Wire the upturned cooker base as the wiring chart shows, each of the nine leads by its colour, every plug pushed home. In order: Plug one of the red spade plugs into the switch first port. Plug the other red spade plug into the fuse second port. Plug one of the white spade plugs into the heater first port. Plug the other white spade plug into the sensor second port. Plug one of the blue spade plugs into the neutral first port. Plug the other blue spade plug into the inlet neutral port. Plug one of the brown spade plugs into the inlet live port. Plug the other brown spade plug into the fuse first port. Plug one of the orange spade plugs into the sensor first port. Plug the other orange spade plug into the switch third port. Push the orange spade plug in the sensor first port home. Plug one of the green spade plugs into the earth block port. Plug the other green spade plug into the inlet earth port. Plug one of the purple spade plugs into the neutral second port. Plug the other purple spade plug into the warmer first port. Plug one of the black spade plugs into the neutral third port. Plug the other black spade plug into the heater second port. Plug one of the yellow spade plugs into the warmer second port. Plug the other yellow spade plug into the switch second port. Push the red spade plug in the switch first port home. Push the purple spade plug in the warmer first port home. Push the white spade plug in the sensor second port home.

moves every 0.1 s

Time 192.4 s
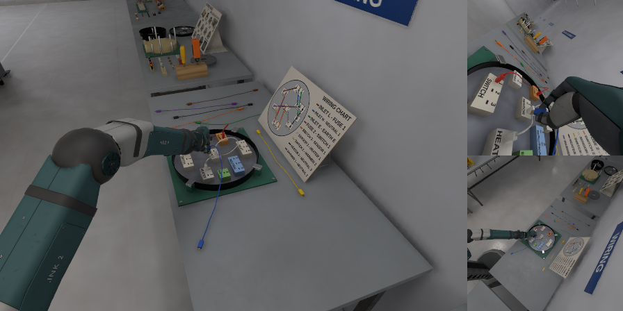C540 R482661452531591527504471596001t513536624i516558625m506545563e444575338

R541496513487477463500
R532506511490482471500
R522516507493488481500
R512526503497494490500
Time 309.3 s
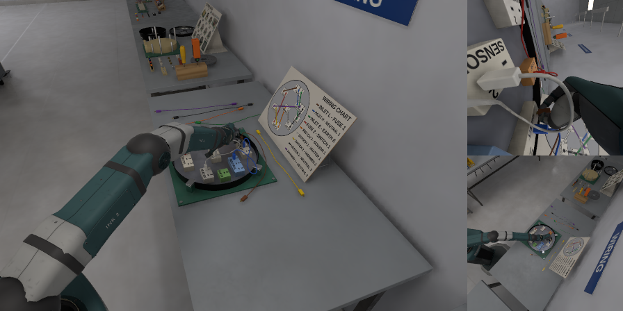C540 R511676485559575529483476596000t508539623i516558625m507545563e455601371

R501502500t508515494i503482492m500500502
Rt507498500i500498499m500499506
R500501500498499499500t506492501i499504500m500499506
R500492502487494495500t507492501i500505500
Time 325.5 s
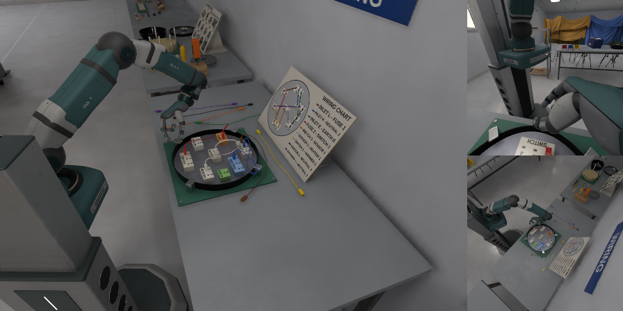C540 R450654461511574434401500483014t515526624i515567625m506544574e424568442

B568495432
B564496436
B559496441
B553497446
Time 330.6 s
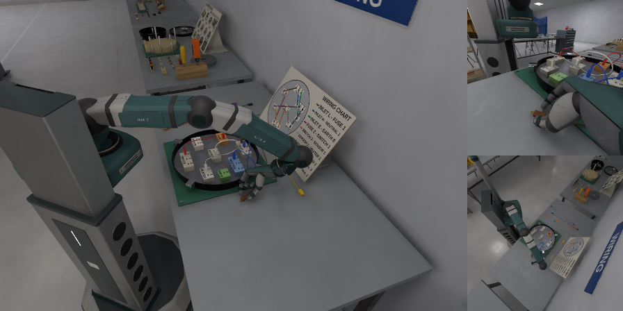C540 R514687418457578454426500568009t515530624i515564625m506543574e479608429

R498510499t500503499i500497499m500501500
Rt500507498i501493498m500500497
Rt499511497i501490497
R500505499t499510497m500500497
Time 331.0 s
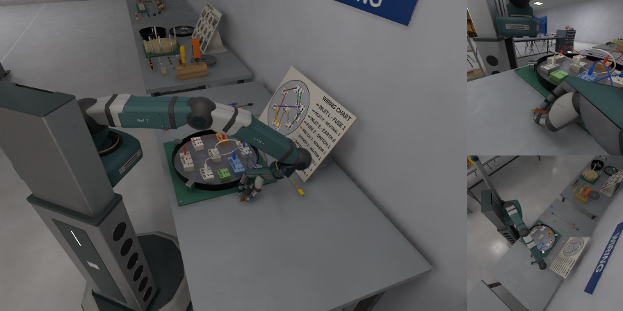C540 R513689418458578454426500568002t518535623i516560623m506544571e479609428

Rm500500497
Rt498505498i500495499m500500497
Rm500500497
Rm500500497
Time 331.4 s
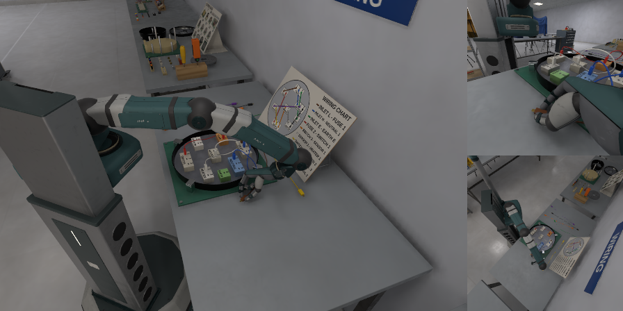C540 R513689418457578454426500568001t517535623i516559623m506544568e479610428

Rt499506499i501494499m500500497
hold
Rm500500497
hold
Rt499507498i501493498m500501498
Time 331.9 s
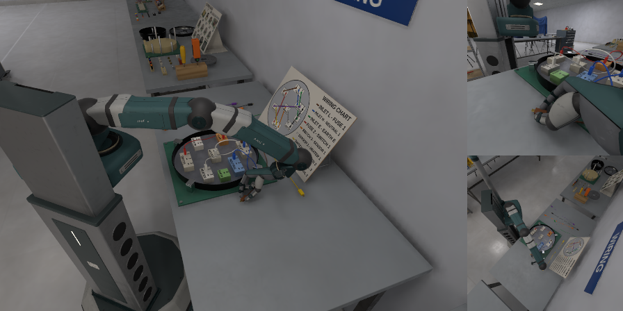C540 R513689418457578454426500568001t517536623i516559624m507544564e479610428

R500503500
R500501500
R500494500
R500484500
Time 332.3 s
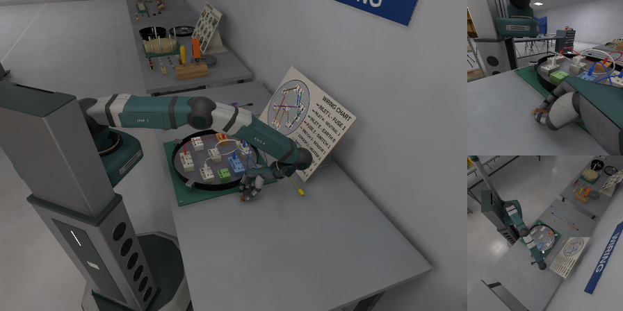C540 R513687417457578454426500568001t516536623i516559624m507545563e479609428

R500470502t500505498
R500459504t500502500i500497500
R500453508500498500500t501501500i500498500m500500501
R500453513500497500500m500500502
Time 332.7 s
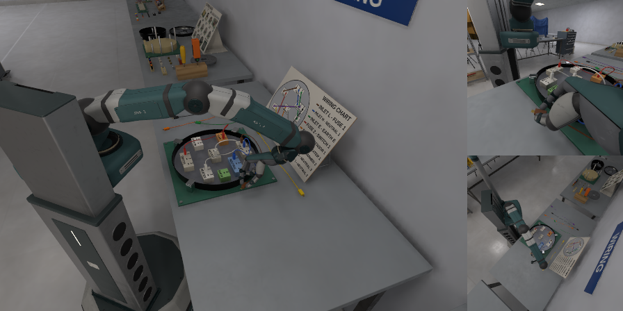C540 R514670420459578453425500566003t516535624i516560625m507545563e478596429

R500459522499495499500t501503499i500497499
R500468527498495498500t500505499i500496499
R496480523495499496500t500503499i500497499m500500501
R492491513491505494500
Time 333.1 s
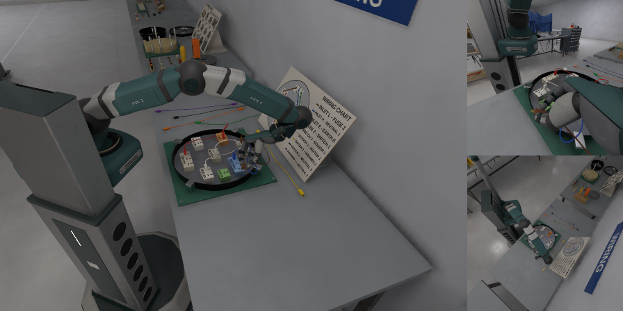C540 R513659429464577448423507563002t516535624i516559625m507545565e474585436

R490496503488511491500
R491497498486515488500t501504499i501496499
R492497496486517487500t501506499i501495499
R492497495486518486500t501507498i501494498m500500499
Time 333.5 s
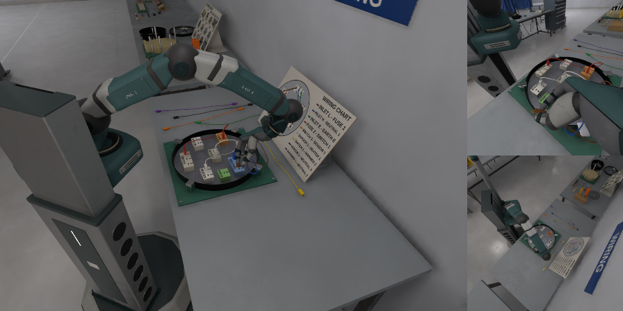C540 R509658429464572440441532574002t517535624i516559625m507544565e469573436

R493497496487519486500t501508498i501492498m500500498
R494497497488519486500t501508497i501491497
R494498498489519487500t501509497i501491497
R495498498490520487500t501510497
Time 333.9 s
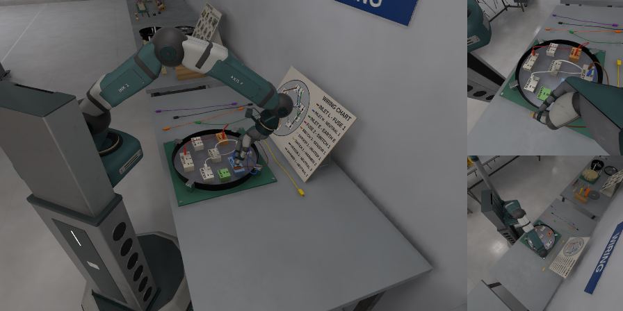C540 R506657428461568438471554579000t518541622i517553623m507544563e462563435

R495498499491520487500t499507498
R496498499491521486500
R497498500492521487500t497496503i499503503m499499511
R498499499496513492500t498497503
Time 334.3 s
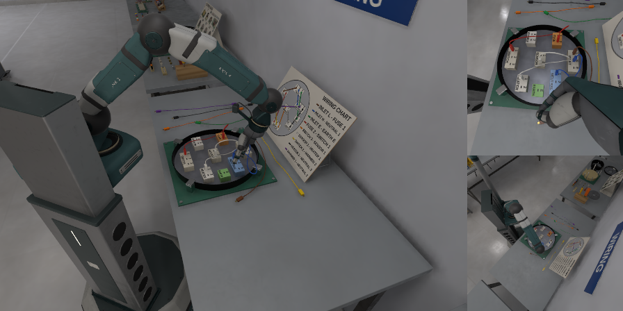C540 R505656429456569442505566575000t516540623i516555625m506543568e455555434

R499500499499505497500t499499502i500501502
Rt500504500i501495500
Rt500503499i500497499
R500500500500500500500t500507498i501493498m500500499 B500500500
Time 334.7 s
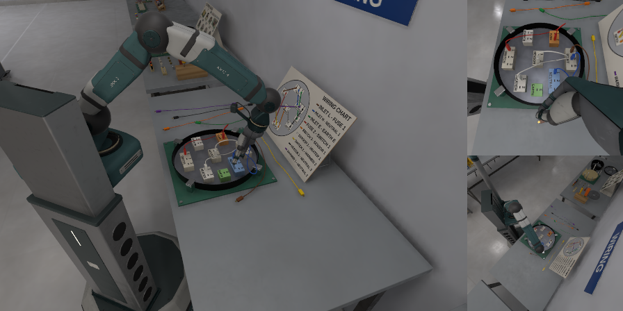C540 R504656428456569443507566575000t515541624i516553626m506543574e454554434

Rt501511496i502489496m501500497
Rt500505499i500496499
Ri500496499m500500497
Rm500500497
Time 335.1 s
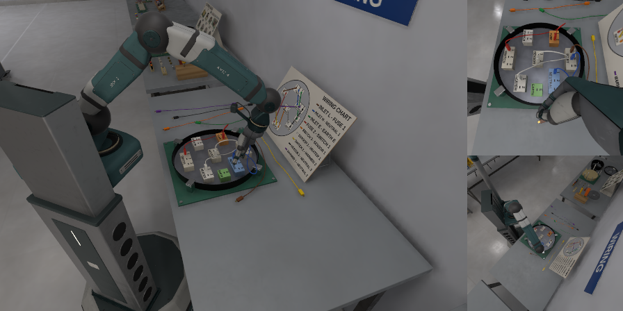C540 R505656428455569443507566575000t515542624i516553626m506543571e454554434

Rt501503499i501496499m500500497
R499500500500501499500i501497499
R498499498498507496500t500498499i500501499m500500501
R497498495496515492500t500490500i499509500m500500504
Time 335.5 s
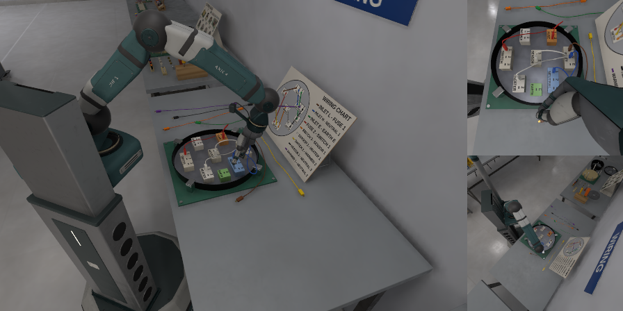C540 R504656428454570445514567573000t515541624i517554625m506543569e453553434

R496498492495525487500t500485500i499514500m500500506
R495499491495532484500i499513500m500500502
R495500490495535482500m500500502
R497502490497536482500i499503500
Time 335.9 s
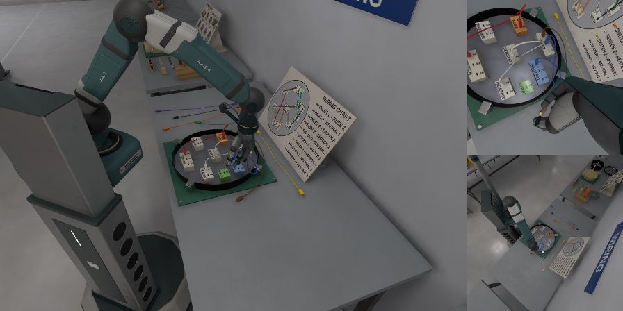C540 R502656425449577462558563551013t515527624i516567625m507543573e445546431

R499506491499536482500
R499509491501535482500
R500510491502535481500
R501510490504535481500
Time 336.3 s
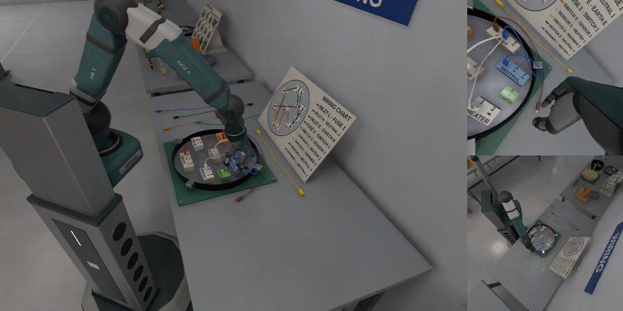C540 R502660422458590487589544513014t515526624i515568625m507543574e436540428

R501510490506535481500
R501511490507534480500
R501511489509534480500
R501512488511533480500
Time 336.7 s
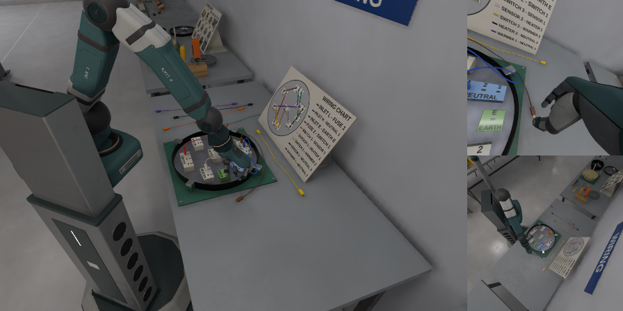C540 R504665419484598513594519471014t515526624i515568625m507543574e432538426

R500512487512532479500
R499513486513531478500
R498515486514529478500
R497517487514525480500
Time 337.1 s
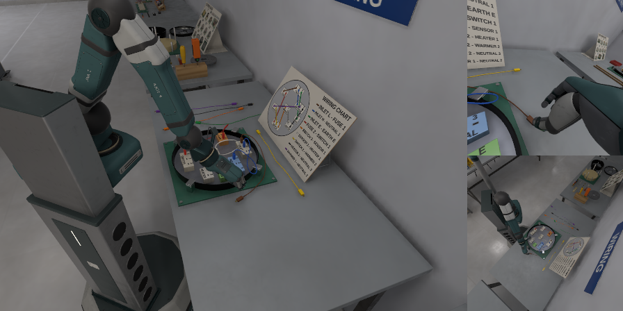C540 R505670415523592530576502435014t515526624i515568625m507543574e435540423

R498523491510517486500
R500528496506509492500
R502526500503504496500
R502520501
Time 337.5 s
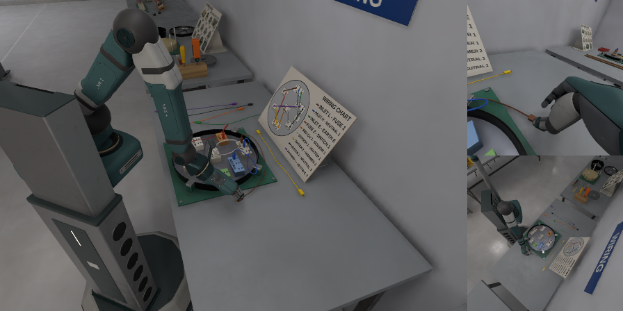C540 R506680414537586534567500426014t515526624i515568625m507543574e447549419

R501510501
hold
R500500500
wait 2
R500498500
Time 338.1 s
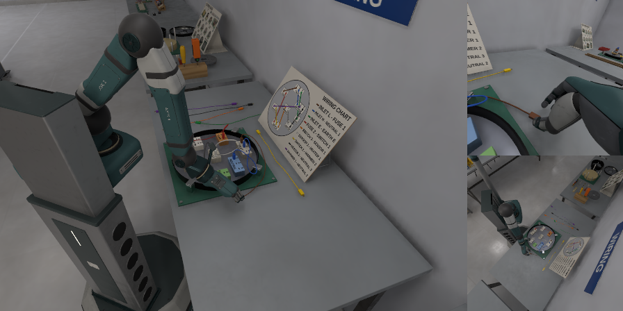C540 R506682414537586534568500426014t515526624i515568625m507543574e450551419

R500491500
R501483500501500501500
R504478500505503506500
R507478500510508511500
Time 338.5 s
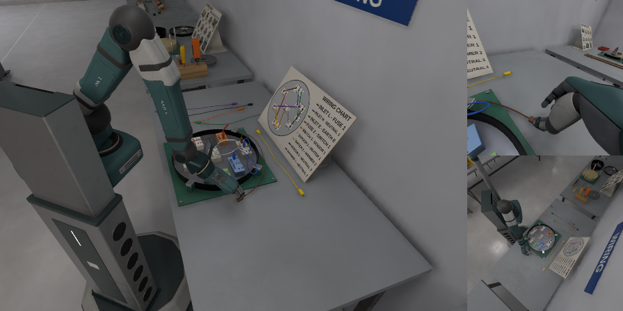C540 R506676414535587536566504425014t515526624i515568625m507543574e444546420

R509483499516514518500
R510490499519518523500
R509493499519521526500
R507494500517523528500
